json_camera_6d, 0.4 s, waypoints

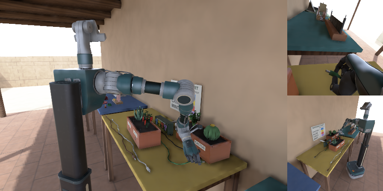R 313 387 882, 36 93 7, -11 12 -99, 1, tips 17 35 105, 19 57 108, 6 45 62, -10 43 56, -22 42 51. Base. Camera 626, -1 -97 -23
{"arm": {"position": [0.313, 0.387, 0.882], "rotation": [0.925, -0.350, -0.145, -0.108, 0.121, -0.987], "gripper": 0.001, "thumb": [0.017, 0.035, 0.105], "index": [0.019, 0.057, 0.108], "middle": [0.006, 0.045, 0.062], "ring": [-0.010, 0.043, 0.056], "little": [-0.022, 0.042, 0.051]}, "base": [0.000, 0.000, 0.000]}

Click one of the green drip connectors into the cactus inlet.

{"arm": {"position": [0.306, 0.379, 0.956], "rotation": [0.842, -0.429, 0.326, 0.352, -0.019, -0.936], "gripper": 0.000, "thumb": [0.019, 0.049, 0.098], "index": [0.022, 0.041, 0.097], "middle": [0.006, 0.044, 0.063], "ring": [-0.010, 0.044, 0.055], "little": [-0.021, 0.041, 0.051]}, "base": [0.000, 0.000, 0.000]}
